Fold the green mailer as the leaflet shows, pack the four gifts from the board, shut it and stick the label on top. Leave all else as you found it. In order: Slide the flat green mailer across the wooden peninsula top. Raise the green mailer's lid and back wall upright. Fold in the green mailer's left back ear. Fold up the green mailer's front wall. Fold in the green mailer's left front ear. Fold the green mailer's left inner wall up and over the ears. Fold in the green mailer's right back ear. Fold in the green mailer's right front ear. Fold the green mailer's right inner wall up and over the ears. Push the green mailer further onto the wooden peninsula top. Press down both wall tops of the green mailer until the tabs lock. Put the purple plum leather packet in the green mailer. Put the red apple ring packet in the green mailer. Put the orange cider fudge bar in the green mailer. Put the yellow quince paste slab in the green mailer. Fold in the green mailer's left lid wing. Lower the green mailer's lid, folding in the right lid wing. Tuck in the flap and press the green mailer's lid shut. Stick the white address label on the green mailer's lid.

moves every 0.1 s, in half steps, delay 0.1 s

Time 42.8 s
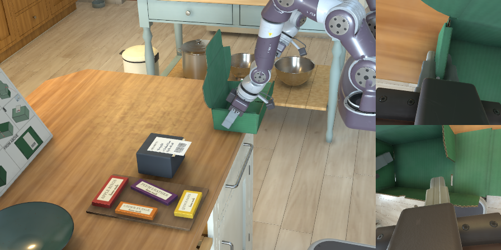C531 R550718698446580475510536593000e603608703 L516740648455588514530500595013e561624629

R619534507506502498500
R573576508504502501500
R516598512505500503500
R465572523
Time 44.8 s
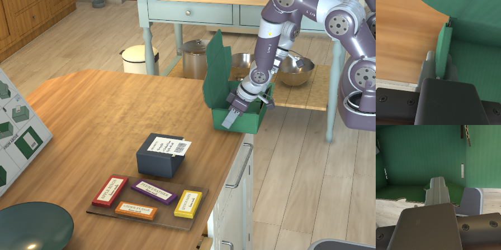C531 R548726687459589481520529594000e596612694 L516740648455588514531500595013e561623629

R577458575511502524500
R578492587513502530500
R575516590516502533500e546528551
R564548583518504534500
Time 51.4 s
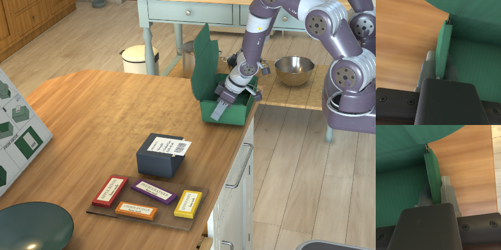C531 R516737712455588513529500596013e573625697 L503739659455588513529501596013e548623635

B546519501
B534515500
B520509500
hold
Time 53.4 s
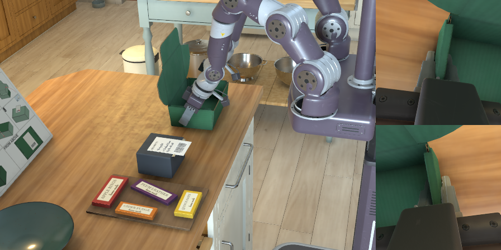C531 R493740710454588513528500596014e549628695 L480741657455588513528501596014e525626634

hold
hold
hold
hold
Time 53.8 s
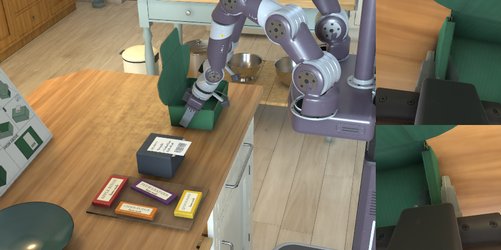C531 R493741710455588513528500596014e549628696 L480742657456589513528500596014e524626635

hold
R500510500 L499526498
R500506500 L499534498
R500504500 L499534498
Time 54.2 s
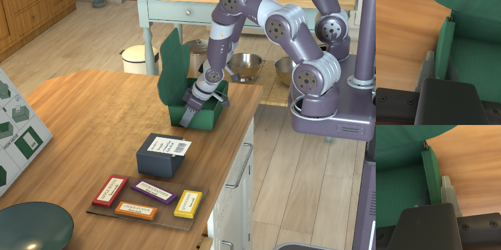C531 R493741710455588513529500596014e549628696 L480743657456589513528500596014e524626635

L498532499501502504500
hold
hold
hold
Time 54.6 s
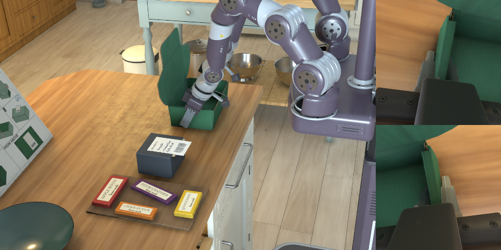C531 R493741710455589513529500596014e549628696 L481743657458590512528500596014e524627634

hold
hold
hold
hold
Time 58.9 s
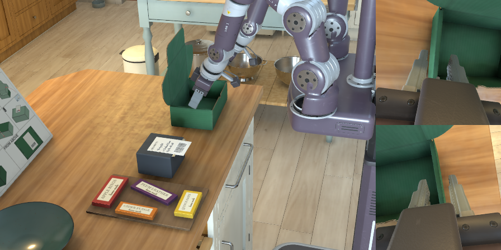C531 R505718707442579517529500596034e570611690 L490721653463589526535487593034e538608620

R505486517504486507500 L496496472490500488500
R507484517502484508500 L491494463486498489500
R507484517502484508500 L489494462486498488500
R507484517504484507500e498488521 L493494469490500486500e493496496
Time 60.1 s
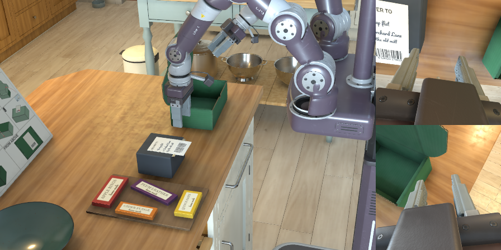C531 R506706728427563475461490591042e573609715 L479718617500600501537499593060e525608608

R488470550502424514500 L456502373498518501500
R486472550502424514500 L454502374497520503500
R484472551501424512500 L454504372497520503500
R483472549501426512505 L454506372496520501500
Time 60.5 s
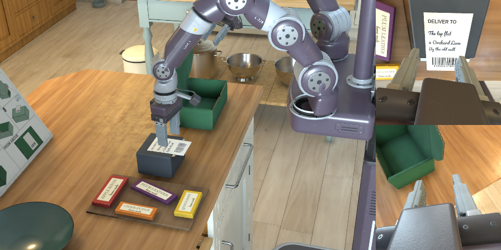C531 R504700739444558440420484558045e568618731 L470719592500600501549499587060e520612595

R487480535501444510500 L454510374498518501500
R494490514500472506500 L455512376498518501500
L467510401499514502500
L487506450
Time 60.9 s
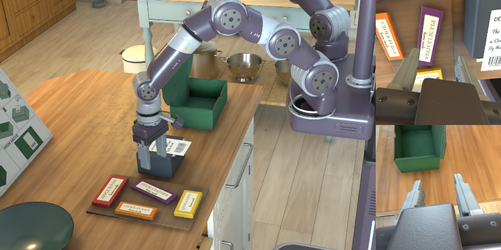C531 R502697745464556426407480530050e561633740 L460721568501600501560498580060e514619581

hold
hold
L501498502
L500498500498500501500
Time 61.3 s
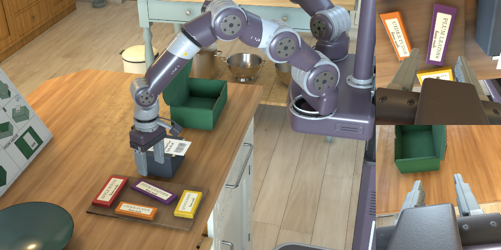C531 R502697745464556426407479530050e561633740 L459721564500600501561499579060e513621578

L499508498
L500542500
L501574502
L501584504
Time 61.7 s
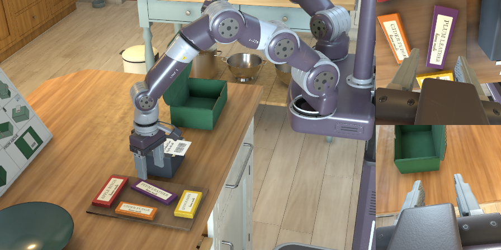C531 R502697745463556426407479530050e561633740 L459727564500600500561500579060e511623578

L501576502
L502558501
L504544501
L502522499
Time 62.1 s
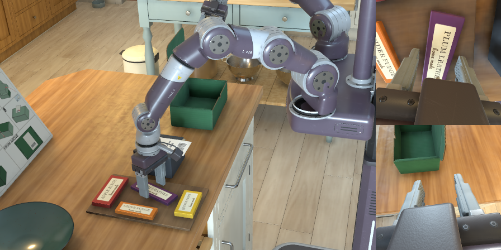C531 R501697745463556426407479530050e561633740 L459742565500600500561500579060e506633577

L502506499498502501497
hold
L502498499500500500497
hold
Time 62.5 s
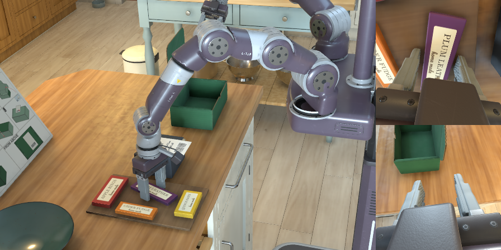C531 R502697745463556426407479530050e561633740 L459743565500600499562501579054e505635577

L502498499500500500497
hold
L502498499500500500497
hold
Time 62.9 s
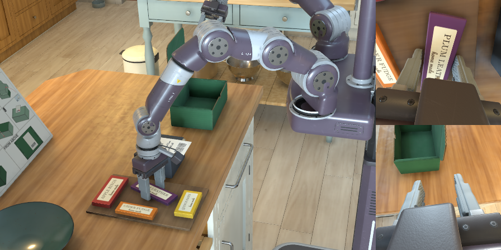C531 R502697745463556426407479530050e561633740 L459744565500600499562500579048e505635577

L502498499500500500497
hold
L502498499501500502497
hold
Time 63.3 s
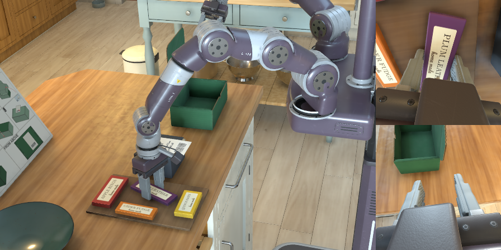C531 R502697745463556426407479530050e561633740 L459743565500600499562500579045e505635577

L502488499500500500497
L502442499
L504398505500502500500
L512386526500512500500
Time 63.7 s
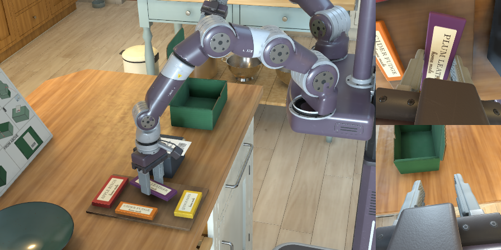C531 R501697745464556426407479530050e561633740 L459736565500600499562501579044e506632577

L523402556500524500500
L532440588500538500500
L537472612500548500500
L542490621501552498500
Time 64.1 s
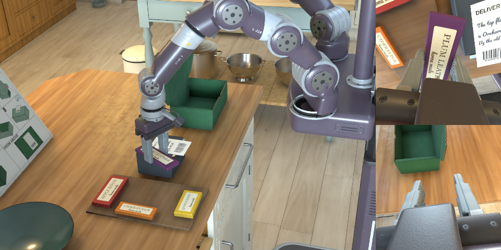C531 R502697745463556426407479530050e561633740 L464720578499600499576501565044e515617584

L543492623501552498500
L545496624501552498500
L545498622502554499500
L545500624502554499500
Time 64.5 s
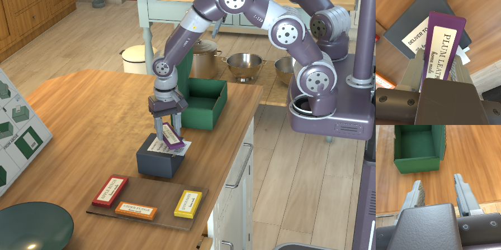C531 R502697745463556426407479530050e561633740 L472719603500600499594501533044e520612598

L543498625502554499500
L543498625502554499500
L545500624502552499500
L545502622502546499500
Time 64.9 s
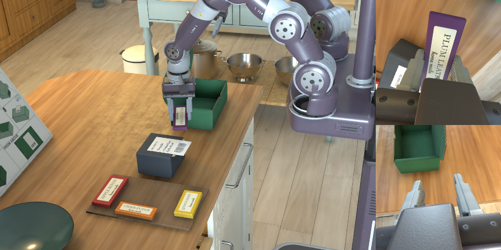C531 R502697745463556426407479530050e561633740 L480719629499600499600501495044e525610611

L543502625502540499500
L541504623502524499500
L541506623502510499500
L538506622
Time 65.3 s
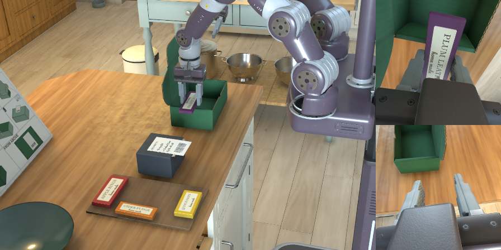C531 R502697745463556426407479530050e561633740 L488720654499600499596501473044e529612624

L536510623
L536528614
L530550595
L520578559
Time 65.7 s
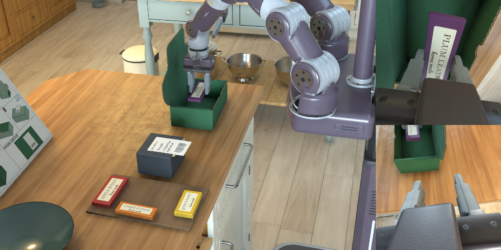C531 R502697745463556426407479530050e561633740 L495724678499600498596500472044e532619638

L509594522
L502588501
L501566498
L501534498
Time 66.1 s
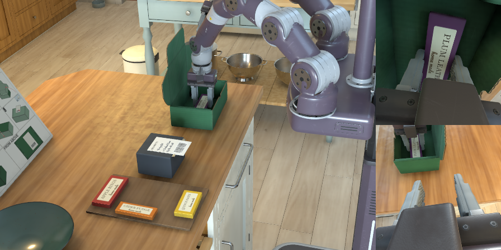C531 R501697745463556426407479530050e561633740 L497742683500600499596500472044e529632647

hold
hold
hold
hold
hold
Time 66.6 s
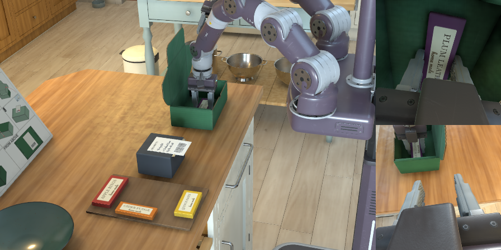C531 R502697745463556426407479530050e561633740 L497745683499600500596501473044e528635648

L501498496
hold
hold
L501498496502502499490
L501498496502502499490
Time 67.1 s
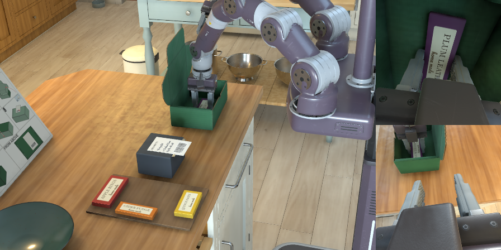C531 R502697745463556426407479530050e561633740 L497745683499600500596501473044e528635648

L501498498500500500513
hold
hold
hold
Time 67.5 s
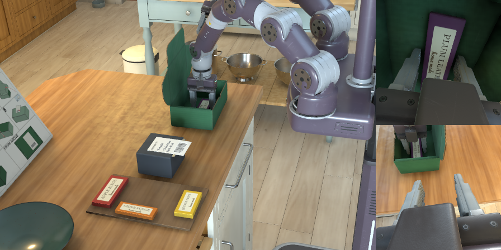C531 R502697745463556426407479530050e561633740 L497745683499600500596501472057e528635648

L501488496
L501442496
L500396494
L496380474
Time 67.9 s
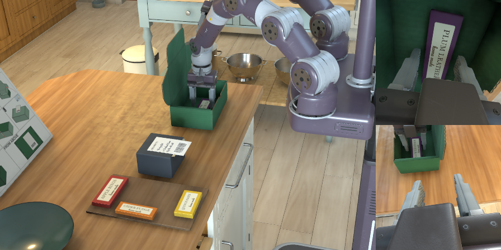C531 R501697745464556426407479530050e561633740 L497737683499600500596501472057e529632647

L488396445500500500503
L477436409
L467472381498500499505
L465492367
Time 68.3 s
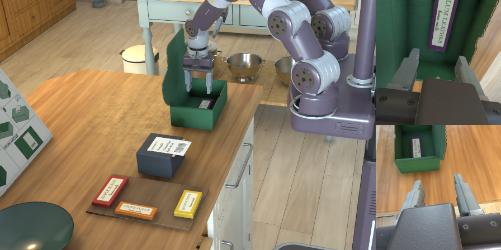C531 R502697745463556426407479530050e561633740 L494720670499600501596501472065e532617635

L462494363498500501505
L455496369
L444496375499500502500
L429498381497502505500
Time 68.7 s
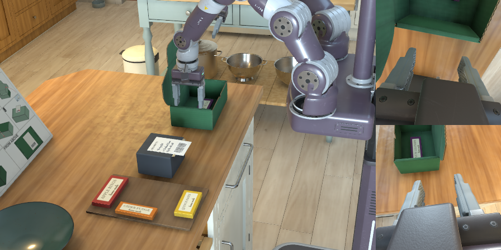C531 R502697745463556426407479530050e561633740 L484719643499600501596501472070e528612621

L420498384496502507500
L416498385496502507500
L416498385496502507503
L418498387497500509500
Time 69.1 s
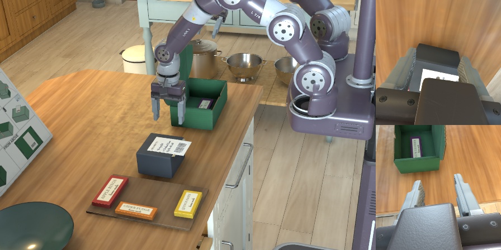C531 R502697745463556426407479530050e561633740 L468719620496600500595504470070e521613609

L418498387497500509500
L416498385498502509500
L418498387498502507500
L416500387497502509500
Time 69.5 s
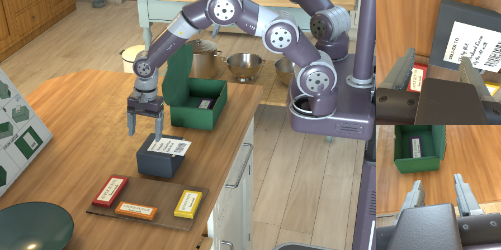C531 R502697745463556426407479530050e561633740 L451719598491600499595509469073e513619598

L417504389497500509500
L416506387497500509500
L423506394497502509500
L452504431
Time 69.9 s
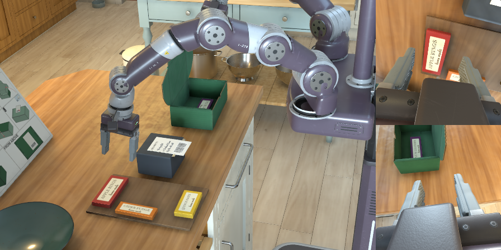C531 R502697745463556426407479530050e561633740 L434720576486599498594512469073e505631586

L483500470
hold
hold
hold
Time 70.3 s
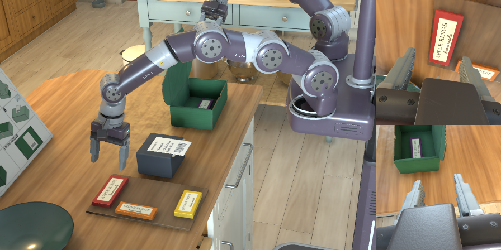C531 R502697745463556426407479530050e561633740 L429720570484599497594514468073e502637582

L500500500
L501522502501500498500
L503558503502498491500
L504582505503498489500
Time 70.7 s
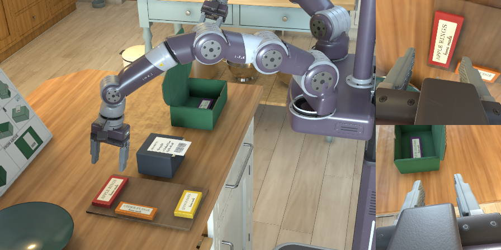C531 R502697745463556426407479530050e561633740 L429724570485599498594513468073e501638582

L504586505502498491500
L503572503501500496500
R504498499 L502556501
L504536501500500500500
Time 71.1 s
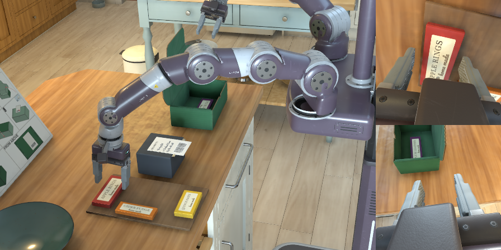C531 R501697745464556426407479530050e561633740 L430740571492600498595507469073e497652582

hold
L502504499500500500497
hold
L502504499501500502497
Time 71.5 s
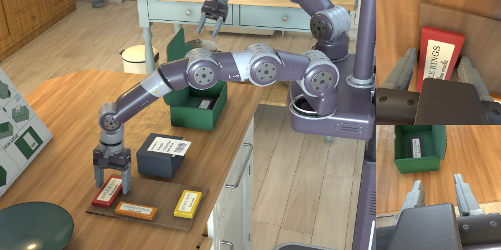C531 R502697745463556426407479530050e561633740 L430743571492600498595507469070e496656582

hold
L502502499501500502497
hold
L502502499500500500497
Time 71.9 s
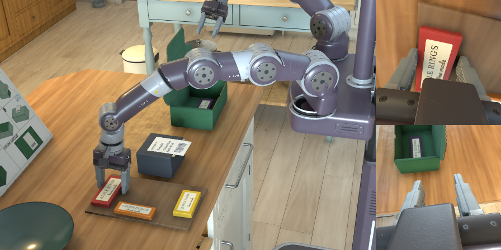C531 R502697745463556426407479530050e561633740 L430743571492600498595507469064e496656582

hold
L502502499501500502497
hold
L502502499501500502497
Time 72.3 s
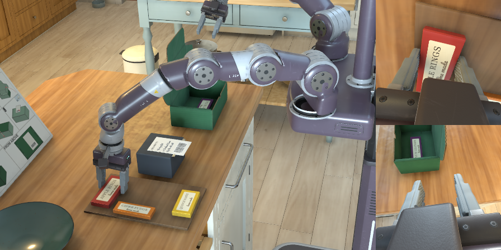C531 R502697745463556426407479530050e561633740 L430743571492600498595507469058e496656582

hold
L500502500500500500497
hold
L500474500499500504500
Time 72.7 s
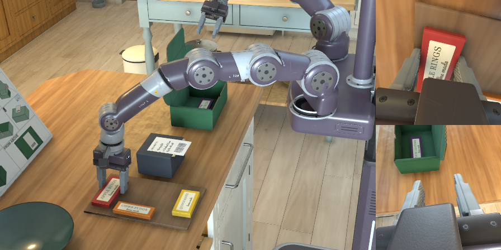C531 R502697745463556426407479530050e561633740 L430743571492600498595507469056e496656582

L502422499500500513497
L512384513498500515500
L534388538498498509500
L553416568500498500500
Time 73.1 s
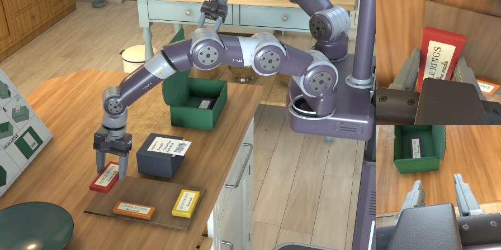C531 R501697745464556426407479530050e561633740 L431728573485599497594514469056e500642583

L569456592501498489500
L579484606500500485500
Re498504501 L582494607502500485500e525452557
L585494610502498487500
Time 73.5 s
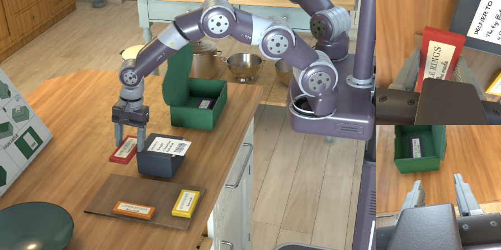C531 R502697745464556426407479530050e561633740 L445720592490599497595509470056e508626592

L584496609502498491500
L587500610
L585498610501500496500
L583498611500498494500
